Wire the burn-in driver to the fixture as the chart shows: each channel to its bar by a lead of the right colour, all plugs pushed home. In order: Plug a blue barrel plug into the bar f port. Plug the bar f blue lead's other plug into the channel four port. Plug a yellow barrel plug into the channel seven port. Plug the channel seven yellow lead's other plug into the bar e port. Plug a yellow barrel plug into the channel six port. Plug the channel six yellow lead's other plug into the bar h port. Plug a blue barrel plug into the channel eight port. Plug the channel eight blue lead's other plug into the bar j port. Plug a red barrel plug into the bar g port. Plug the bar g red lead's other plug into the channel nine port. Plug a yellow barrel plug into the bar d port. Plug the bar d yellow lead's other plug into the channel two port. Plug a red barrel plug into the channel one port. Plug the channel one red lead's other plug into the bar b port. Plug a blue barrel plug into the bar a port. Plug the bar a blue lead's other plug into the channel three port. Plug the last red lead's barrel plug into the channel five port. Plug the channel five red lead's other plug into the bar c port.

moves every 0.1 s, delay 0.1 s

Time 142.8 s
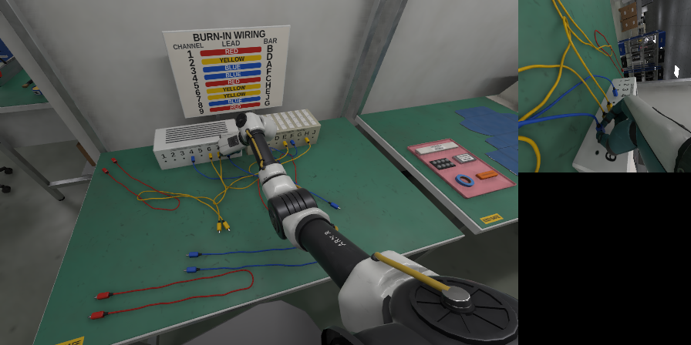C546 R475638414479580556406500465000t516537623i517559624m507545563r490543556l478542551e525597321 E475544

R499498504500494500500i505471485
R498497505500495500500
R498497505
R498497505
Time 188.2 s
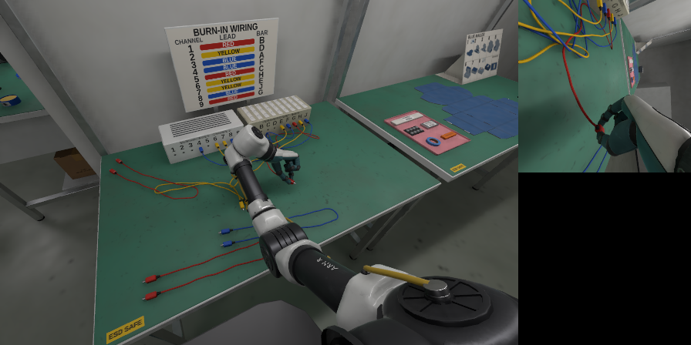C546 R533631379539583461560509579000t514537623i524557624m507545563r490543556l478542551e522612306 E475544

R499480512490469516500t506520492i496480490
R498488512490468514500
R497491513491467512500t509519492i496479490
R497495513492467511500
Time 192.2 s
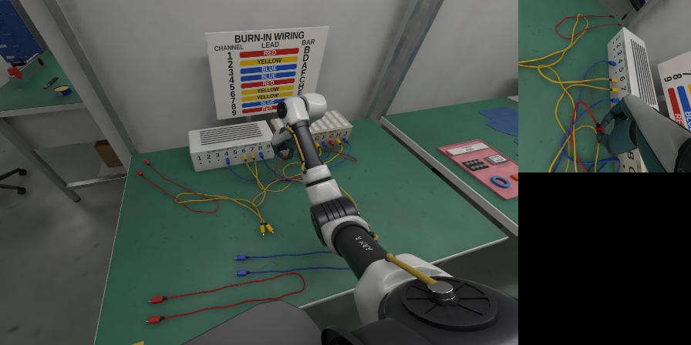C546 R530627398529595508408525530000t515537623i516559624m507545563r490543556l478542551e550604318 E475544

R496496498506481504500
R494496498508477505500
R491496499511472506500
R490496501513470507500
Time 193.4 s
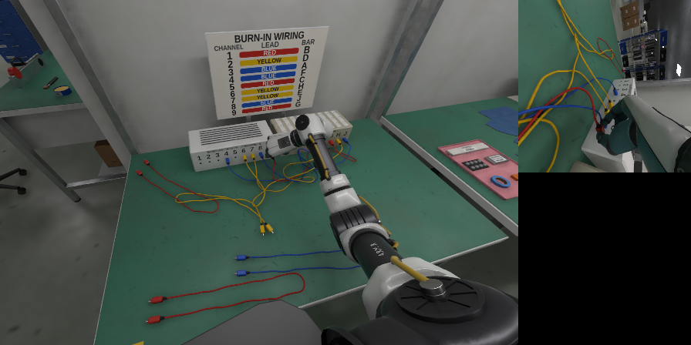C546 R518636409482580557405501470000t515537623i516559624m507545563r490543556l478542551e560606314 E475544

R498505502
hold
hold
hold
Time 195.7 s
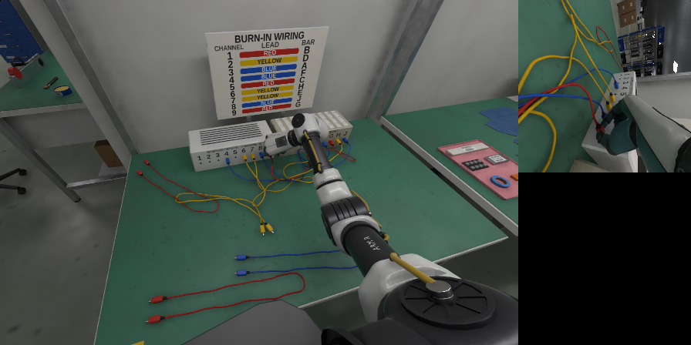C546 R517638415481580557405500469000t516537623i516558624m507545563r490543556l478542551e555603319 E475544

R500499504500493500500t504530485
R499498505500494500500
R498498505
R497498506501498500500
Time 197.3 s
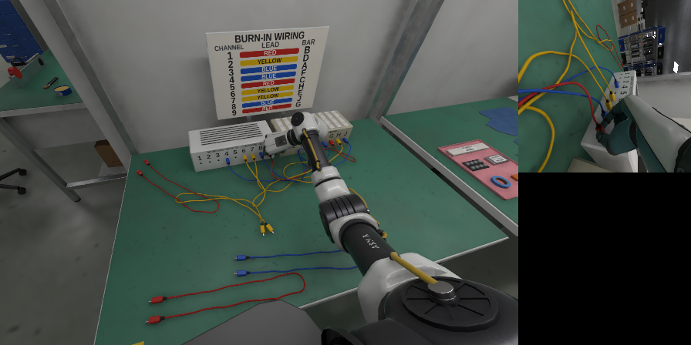C546 R517638416482580557405500470000t516537623i516558624m507545563r490543556l478542551e554602319 E475544

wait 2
R500498499t501516494i503484493
Rt501500500i500499500
Rt500498500i500502500
Rt500497500i500503500
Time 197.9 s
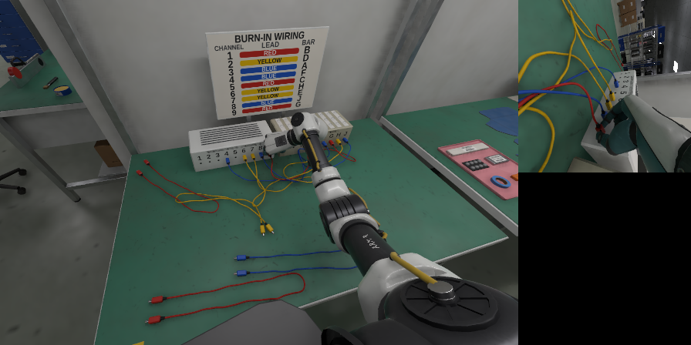C546 R517638416482580557404500471003t516535624i516560625m507545563r490543556l478542551e554602319 E475544

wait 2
R499498499
hold
Ri500499500
R500498498
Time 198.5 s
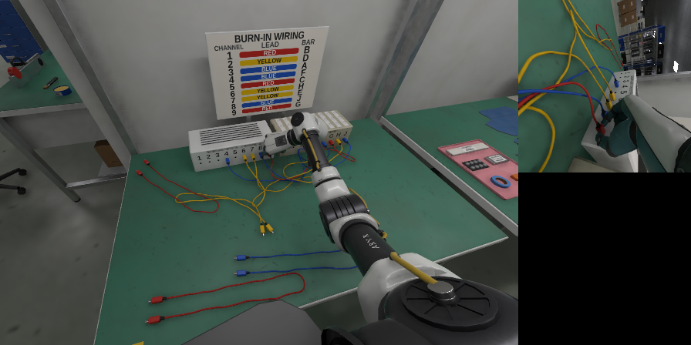C546 R517638416482580557404500471005t516533623i516562624m507545563r490543556l478542551e554602319 E475544

hold
R500498498
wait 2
R501492495500498500500t500495500i499504500m500500502r500500503l500499501
R502485491499495499500t500494501i500505501m500499507r500500504l501497503
R506477484497493497500i500504501m500499505r500496505l501497504
R509473479493494495500m499498505r500498505l501499505
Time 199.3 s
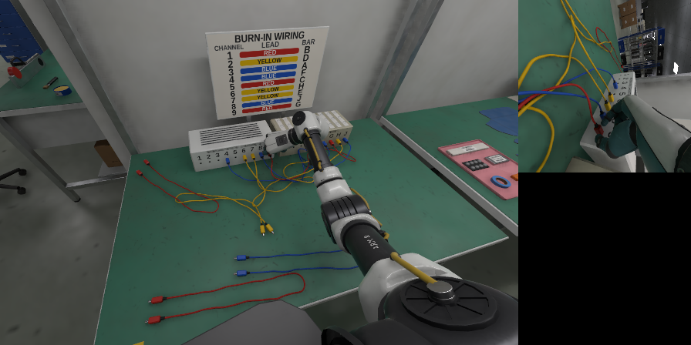C546 R517635414481581556406500467011t515529624i516566625m507544567r490543559l479540553e557602319 E475544

R515474475485501491500i499500500m499499504r500500503l500500504
R519478475479510488500r500501503
R521484479477520486500r500500502l500500502
R520490485479526486500m500501502r500499502
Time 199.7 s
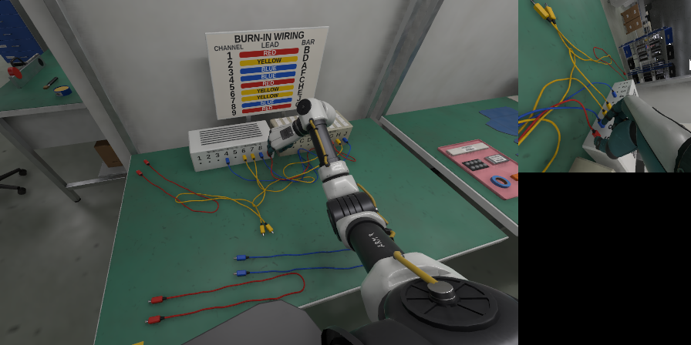C546 R524627404494592539404506471012t515527624i515567625m506542572r490541564l479539558e558600320 E475544

R519494490481530487500
R519496491483532487500l500500501
R520497492485533487500m500501502r500500501
R520498492488533487500
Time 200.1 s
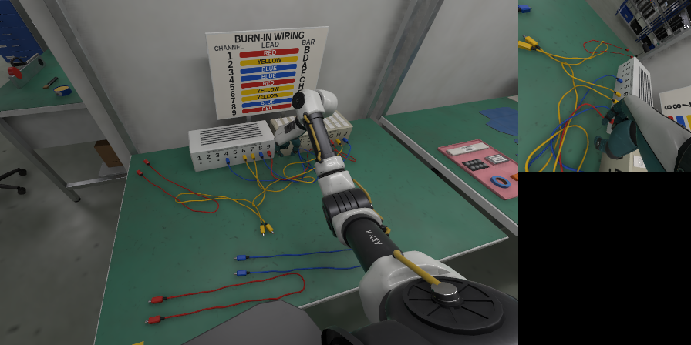C546 R533625399521597511402520508013t515527624i515567625m506543573r490540565l478539559e554599322 E475544

R519499492490533487500
R518500491491533487500
R519500491493534487500
R518500492495534486500
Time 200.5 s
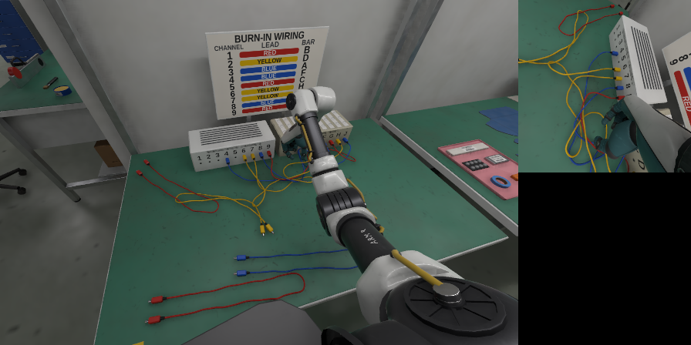C546 R542625396537592484420540545013t515527624i515567625m506544575r490540566l478539560e551599322 E475544

R517501492497534486500
R517501492498534485500
R516500492500534484500
R514500492502533484500
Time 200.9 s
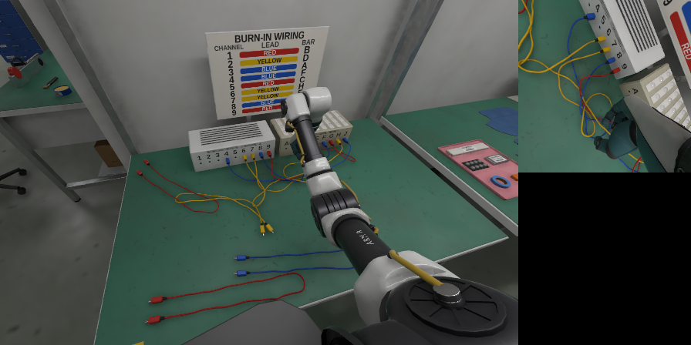C546 R550626392541583462458554573013t515527624i515567625m506544575r490540566l478539560e548600321 E475544

R512499493503530484500
R509500494503526485500
R505499495503521486500
R502499496502515488500
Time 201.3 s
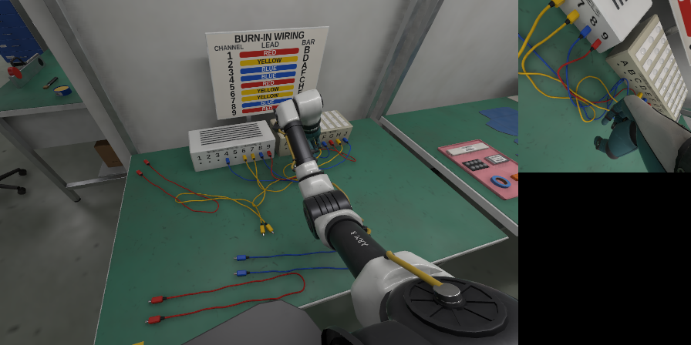C546 R554626390539577449501555583013t515527624i515567625m506544575r490540566l478539560e543601321 E475544

R500498498501508493500
hold
hold
hold
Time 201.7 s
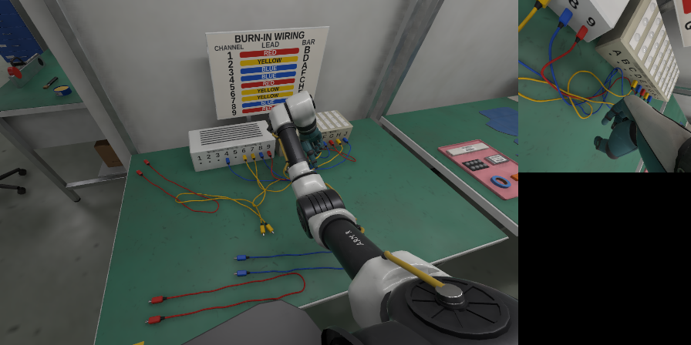C546 R555626389540574446514553583013t515527624i515567625m506544575r490540566l478539560e541600321 E475544

B498502501
B494509505
R499498497 B487518510
B480527515
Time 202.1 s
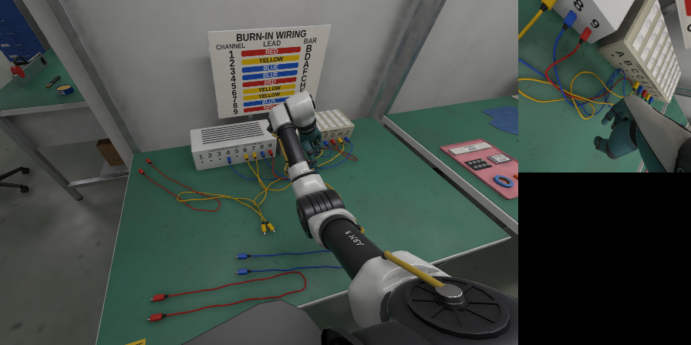C546 R554627388540574446514554583013t515527624i515567625m506544575r490540566l478539560e540601319 E475544

B473535520
B469541523
B466544525
B465545526
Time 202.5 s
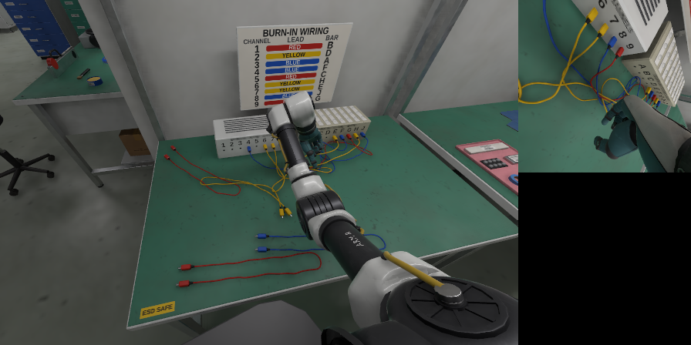C546 R554626389540574446514553583013t515527624i515567625m506544575r490540566l478539560e541601321 E475544

B466545526
B469541524
B472536521
B477529517
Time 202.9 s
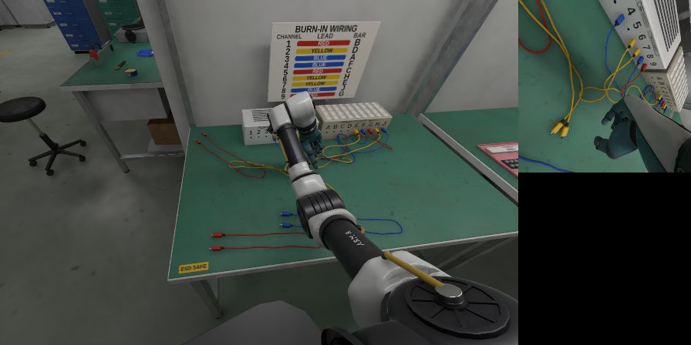C546 R555626390540574446514553583013t515527624i515567625m506544575r490540566l478539560e542600322 E475544

B484522512
B491512507
hold
hold
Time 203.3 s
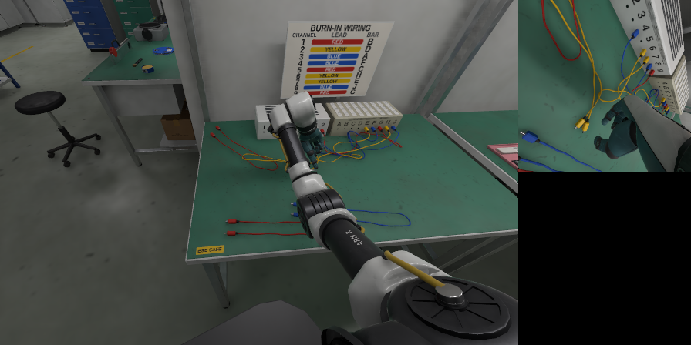C546 R555626390540574446514553584013t515527624i515567625m506544575r490540566l478539560e542600323 E475544

hold
hold
hold
hold
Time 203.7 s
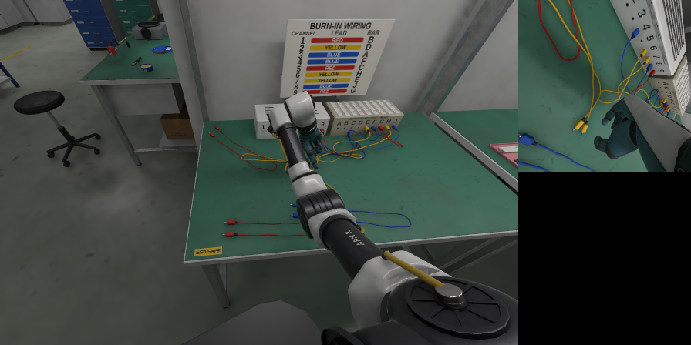C546 R554626389540574446514553583013t515527624i515567625m506544575r490540566l478539560e541601321 E475544

hold
hold
hold
hold
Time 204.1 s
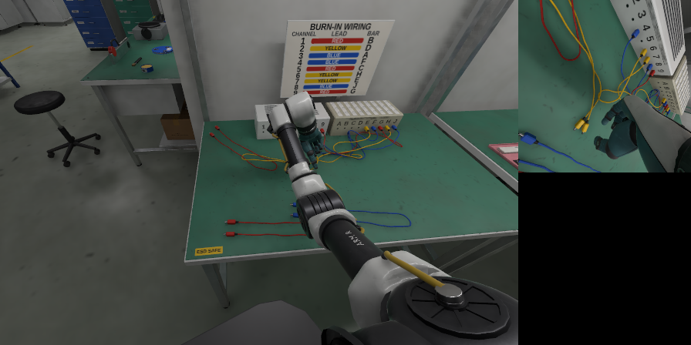C546 R555627389540574446514554583013t515527624i515567625m506544575r490540566l478539560e541601321 E475544

hold
R500498498502504498500
R501499497504509495500
R502500496507515492500
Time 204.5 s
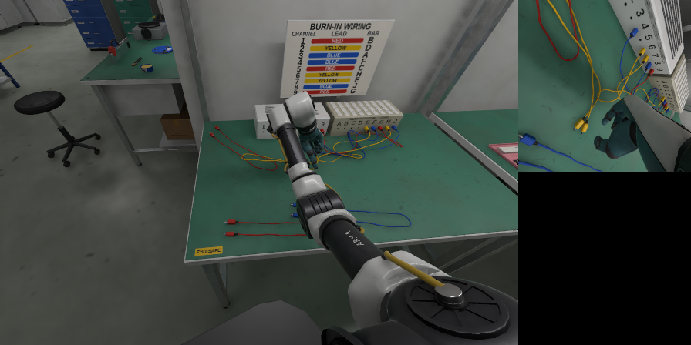C546 R555627389539574445522550584013t515527624i515567625m506544575r490540566l478539560e541601321 E475544

R504501496508518490500
R506502495509522488500
R507502494510524487500
R507503492512525486500
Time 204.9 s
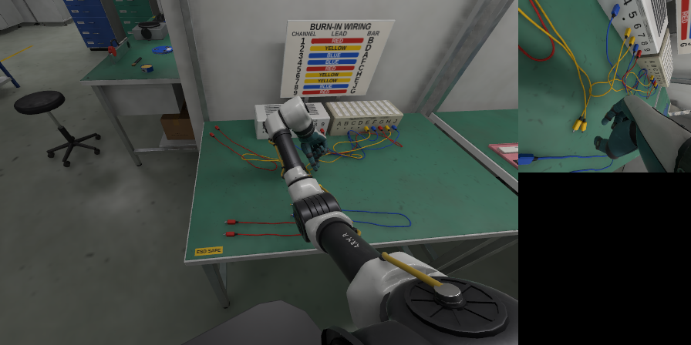C546 R557628388534575444550536579013t515527624i515567625m506544575r490540566l478539560e539602320 E475544

R507504492512524485500
R507504493512522485500
R506505493512521485500
R504507494510518488500
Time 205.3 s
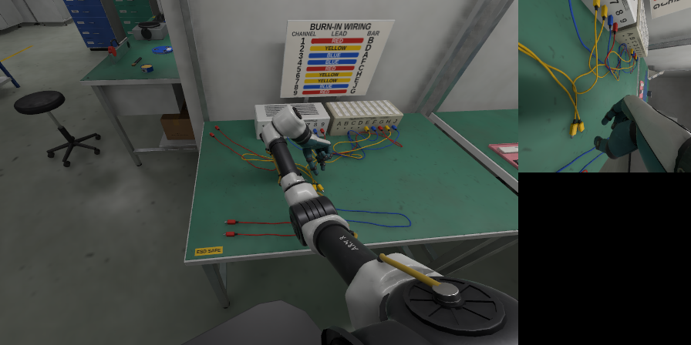C546 R560630385532578447577511563013t515527624i515567625m506544575r490540566l478539560e537604318 E475544

R503509495508515491500
R502509496505510495500
R501508497502506498500
R500504497501503500500
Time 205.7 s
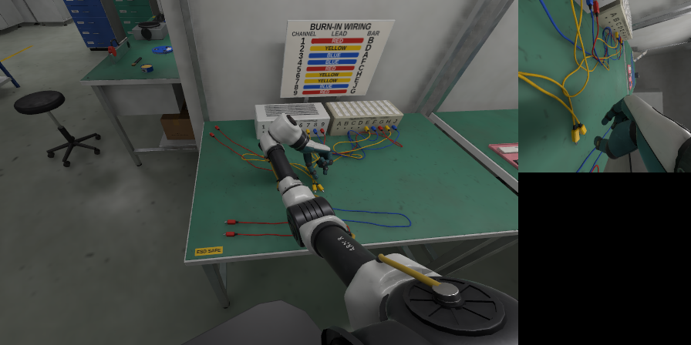C546 R561635384531580448586499551013t515527624i515567625m506544575r490540566l478539560e536604318 E475544

hold
hold
R500498499
hold
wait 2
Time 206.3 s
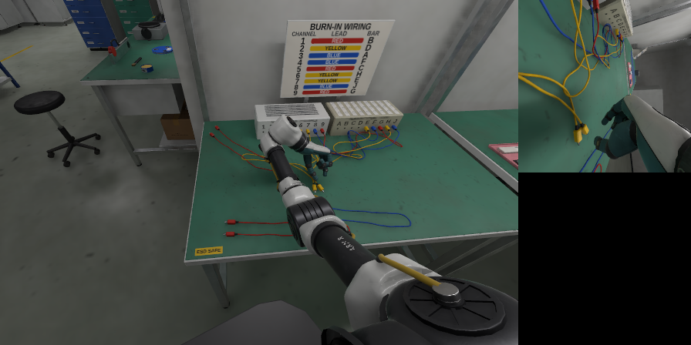C546 R561635384530580448587500550013t515527624i515567625m506544575r490540566l478539560e536604318 E475544

R503504494500502500500
R507510489500504500500
R511516486500507500500
R511518487500508500500
R508519489
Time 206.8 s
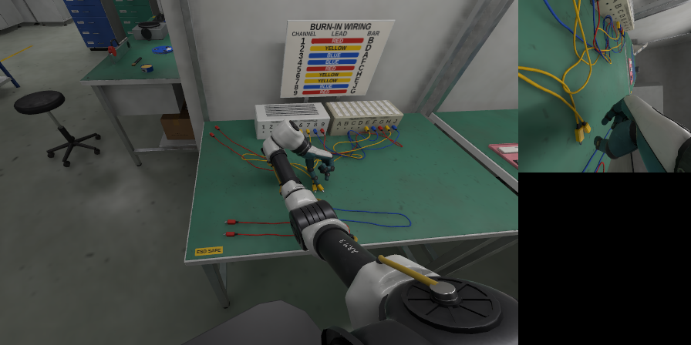C546 R564640381527580446590500544013t515527624i515567625m506544575r490540566l478539560e539606316 E475544

R504518492500502500500
R502513496
R500509497
hold
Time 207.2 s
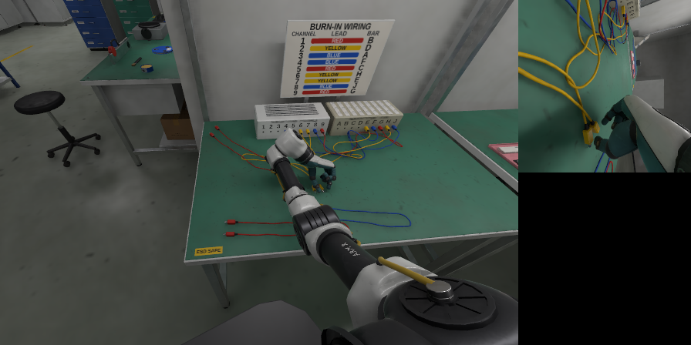C546 R565647378525580445591500541013t515527624i515567625m506544575r490540566l478539560e539608315 E475544

hold
R500499499
hold
Rt501499500
hold
R500498499
R499497501t501498500i500501500
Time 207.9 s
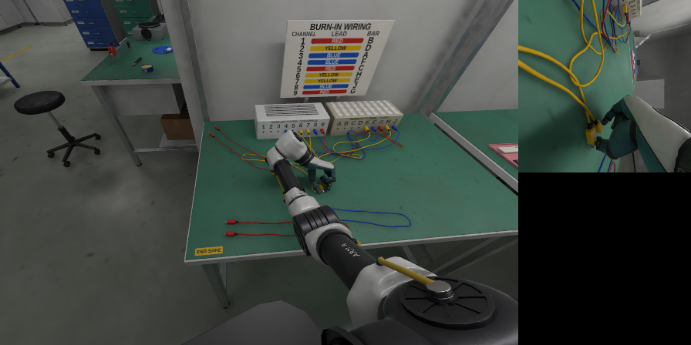C546 R566648378525580445591500541013t514527624i515567625m506544575r490540566l478539560e539608315 E475544

R497497504
R495497507
R494498509t500501500
R495498507t500501500
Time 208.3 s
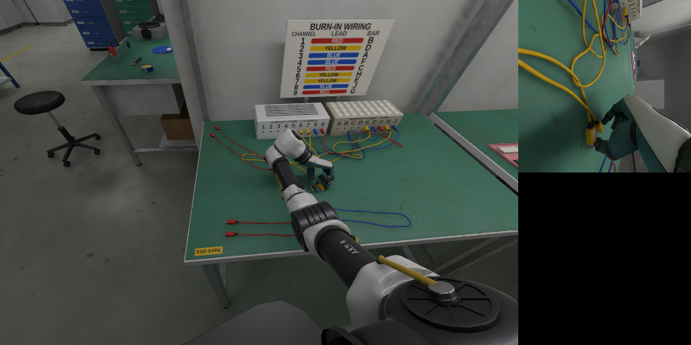C546 R564647381525580445591500541015t515525624i515568625m506544575r490540566l478539560e537605317 E475544

R497498503
hold
hold
hold
hold
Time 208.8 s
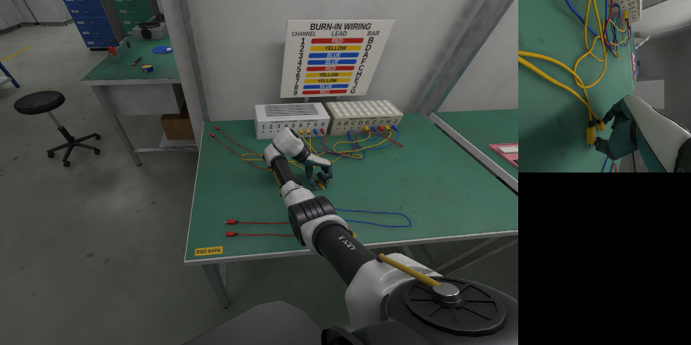C546 R563647382525580445591500541015t515526624i515568625m506544575r490540566l478539560e536603318 E475544

hold
R499498498t500501500i500499500
R499499497t501505499i501494499m500500498r500500499l501500499
Rt500504500i500495500m500499500r499500500l501500500
Rt500504500i500496500
Ri500497500m500500501
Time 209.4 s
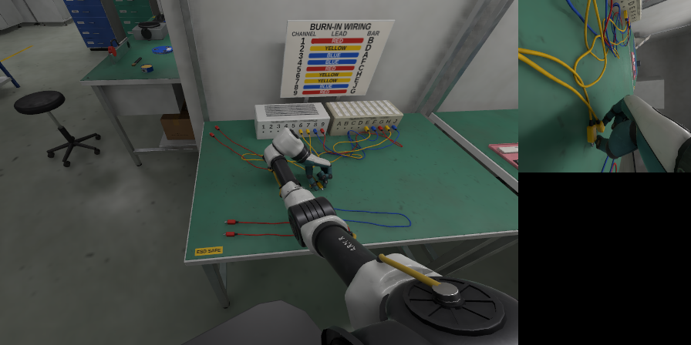C546 R563648382525580445591500541008t515530624i515563625m506543574r490540566l479539560e536604318 E475544

Rt500503500i500495500
Rt500504500r501500500
Rt500504500i500495500
Rt500504500i501494500
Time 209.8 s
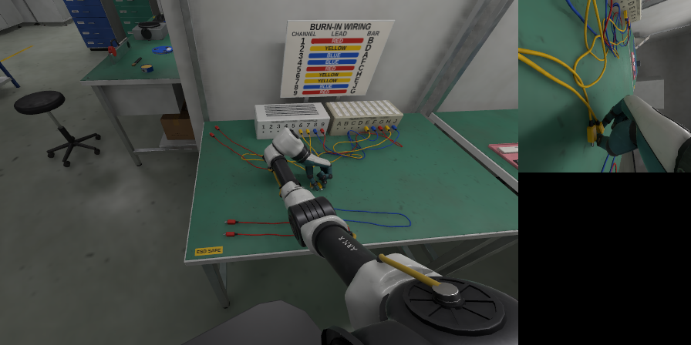C546 R563648382525580445591500541003t515534624i515560626m506543575r490540566l479539560e536604318 E475544

Rt501500500i500497499
Rt501505498i501492497m500500499r500500499l500500499
Rt501511496i502488495m500500497r500500497l500500497
Rt501515495i502486495
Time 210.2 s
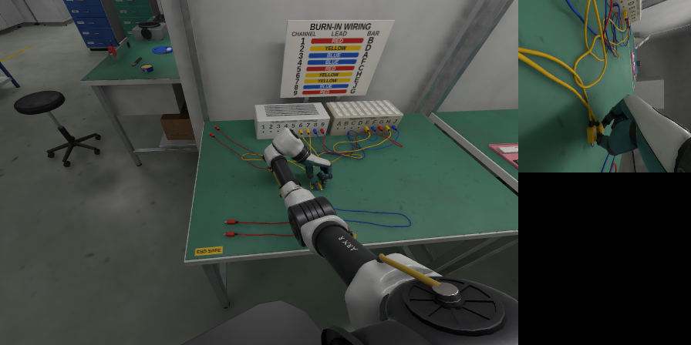C546 R563648382525580445591500541002t515534624i516558625m506544573r491540565l479539559e536604318 E475544

Rm500500497r500500497l501500497
R499495499t502520493i503480492m500500497r499500497l501501498
R499489499499499499500t503523490i504477489m500500497l501501498
R499480500498496498500t503521492i504479491m500500497r500500497l500500498
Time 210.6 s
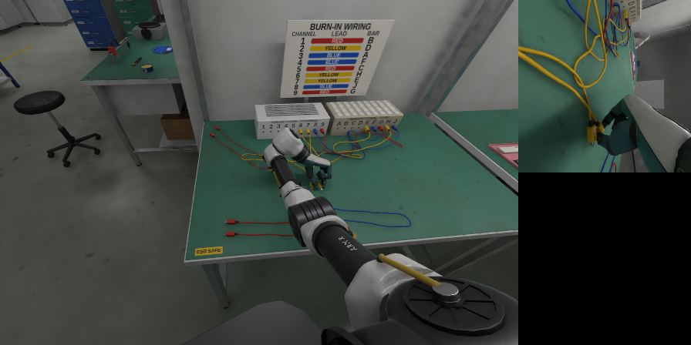C546 R563646382525579445591500541000t515535624i516557625m506544570r490540561l479540555e536604318 E475544

R499471501497493497500t502514496i503486495m500500497l500500498
R500463503495488500500t501510497i500489496m500500497r500501497l500500498
R502459507494483505500t502511497m500500497r500501497l500501498
R506463508493478511500m500500497l500501498
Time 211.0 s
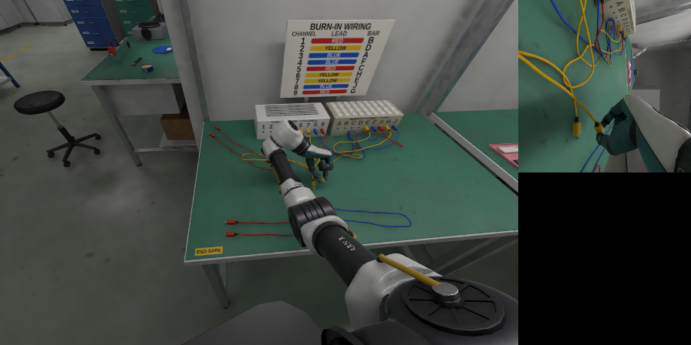C546 R564634384533576445584503555001t514534624i516557625m506544566r490541558l479540553e538604318 E475544

R508473506492476516500m500500497r500501498
R510482504492475519500t502514495i502487495m500501498l500501499
R510489503493474520500t503517494i503484494r499501499
R510495501493474520500t503519493i503482493r499501499
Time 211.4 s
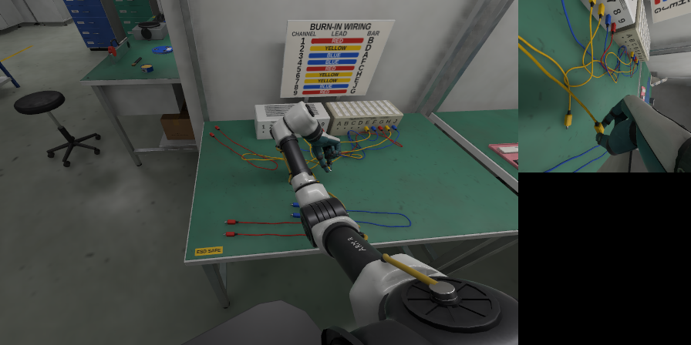C546 R567626386533579448558527577001t515535624i516557625m507545563r490542556l478542551e546605318 E475544

R510498499493473519500t503521492i504480491
R510499497493475518500t503523491i504477490r500501500
R509500496493476517500t504524490i504476489
R507500496495483514500
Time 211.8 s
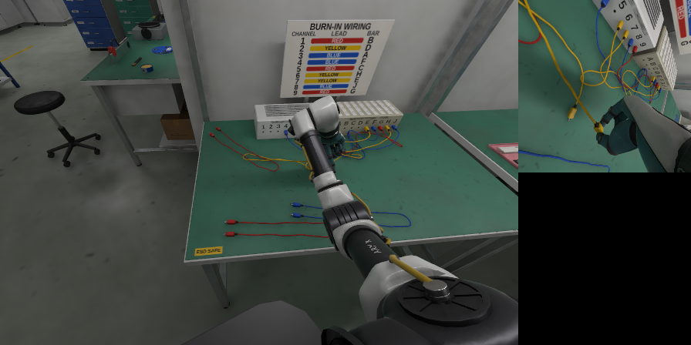C546 R571627386531581451519545587000t514536624i518557626m507545563r490543556l478542551e560605316 E475544

R504500497497491512500
R502499498499498508500
R501498499t504517494i503483493m500500499
R500498499500501501500t503510497i502489496
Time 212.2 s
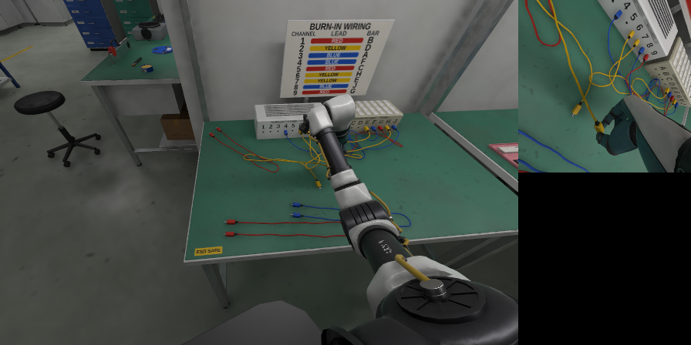C546 R572627386526583451507549587001t515535624i516557625m507545563r490543556l478542551e566603315 E475544

hold
hold
Rt501511496
B500498500
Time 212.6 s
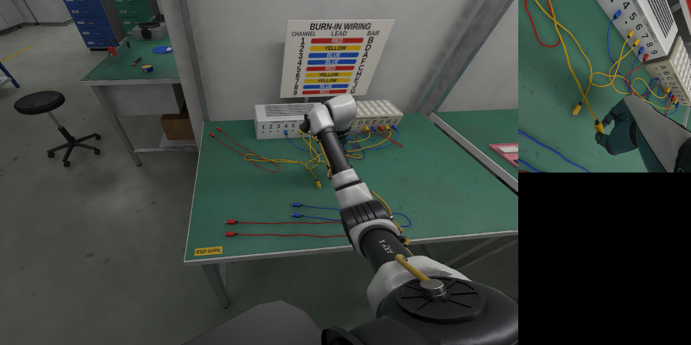C546 R572627386525583450508550587002t517535624i516558625m507545562r490543556l478542551e566603316 E475544

B501492500
B503483500
B505474500
B506466500
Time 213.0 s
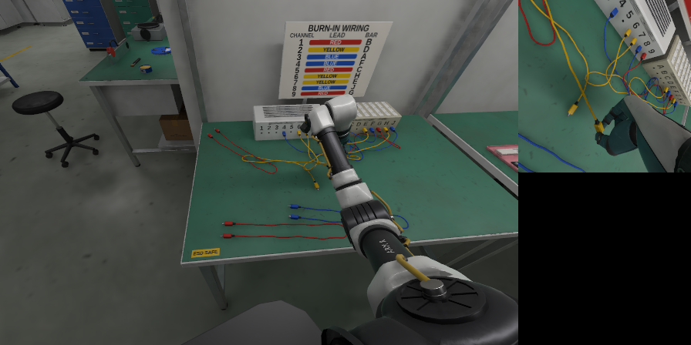C546 R573627387526583450508549587002t517535624i516558625m507545562r490543556l478542551e568603317 E475544

B508459500
B509453500
Rt500511497 B510448500
B510445500
